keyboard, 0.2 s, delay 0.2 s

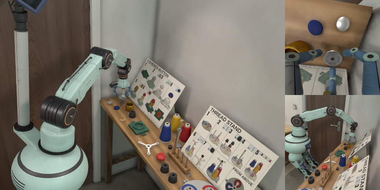R -59 1012 1606, 1 100 -1, -13 1 99, 59, tips 0 -38 139, 32 19 139, -32 19 139. Base. Camera 1051, 4 52 85, 100 -8 0

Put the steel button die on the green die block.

> d1 f2 x13 thumb 0 2 -1 index -3 -1 0 middle 3 -1 0
